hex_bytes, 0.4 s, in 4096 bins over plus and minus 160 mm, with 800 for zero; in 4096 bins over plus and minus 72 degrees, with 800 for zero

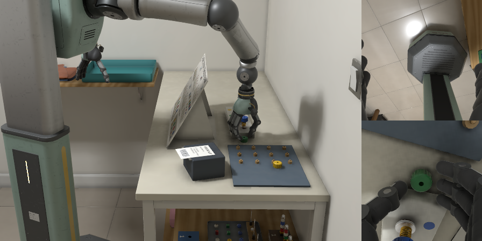R 237 685 1579, 0 100 -1, -95 0 -31, 34, tips 0 -27 145, 23 25 146, 0 25 146, -23 25 146. L -408 584 2006, 0 100 0, 90 0 -44, 126, tips 0 76 145, 23 -74 147, 0 -74 147, -23 -74 147. Base. Camera 721, 0 37 93, 100 1 0

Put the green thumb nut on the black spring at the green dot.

8028008A7800800800B96800800800800800800800800800800800800800800800800800800000800800800800800800800800800800800800800800800
